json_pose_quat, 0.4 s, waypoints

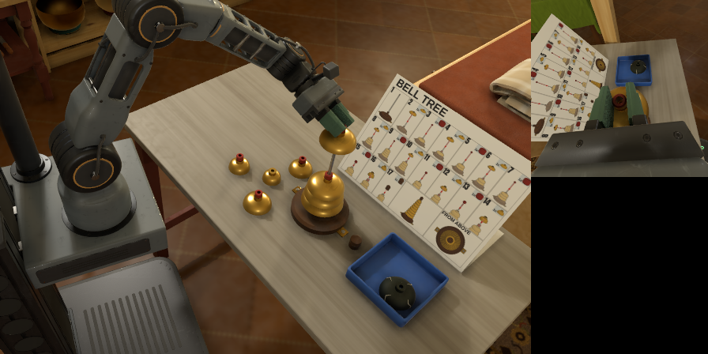R 576 -109 1039, 39 -82 -43, -90 -43 0, 21. Base. Camera 54 -736 1734, 33 58 -74, 91 -41 8
{"arm": {"position": [0.576, -0.109, 1.039], "rotation": [0.287, 0.715, -0.451, 0.452], "gripper": 0.021}, "base": [0.000, 0.000, 0.000]}

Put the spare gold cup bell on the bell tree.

{"arm": {"position": [0.576, -0.109, 1.030], "gripper": 0.012}}
